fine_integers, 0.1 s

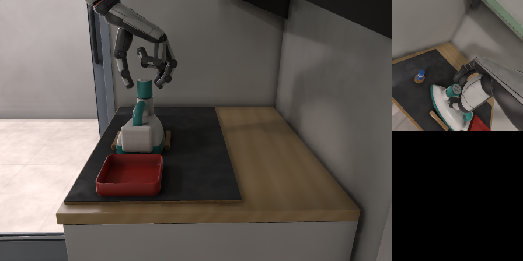R 709 -41 961, 1 1 -100, 80 -60 0, 55, tips 21 29 177, 34 105 178, 9 105 178, -14 57 94, -30 55 85. Base. Camera 84 -648 1157, 76 54 -36, 58 -81 1
70937,-4140,96118,-28018,-14039,-160,5508,2150,2852,17662,3401,10457,17822,923,10522,17843,-1417,5705,9354,-3026,5534,8457,0,0,0

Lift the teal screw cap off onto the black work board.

70934,-4099,96126,-30069,-9116,-67,5554,2155,2860,17663,3400,10460,17819,922,10526,17839,-1426,5724,9324,-2987,5531,8448,14,14,-5
